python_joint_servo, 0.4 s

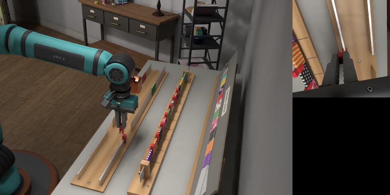R joints -24 1 98 0 81 -85, 612 241 120, 0 0 -100, -95 -33 0, 9. Camera 1203 -444 799, -49 69 -53, 81 59 2
arm.servo_j([-0.413, 0.009, 1.717, -0.001, 1.414, -1.489])
arm.gripper.move(0.009)

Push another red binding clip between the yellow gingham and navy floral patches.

arm.servo_j([-0.571, 0.090, 1.592, -0.001, 1.461, -1.332])
arm.gripper.move(0.006)
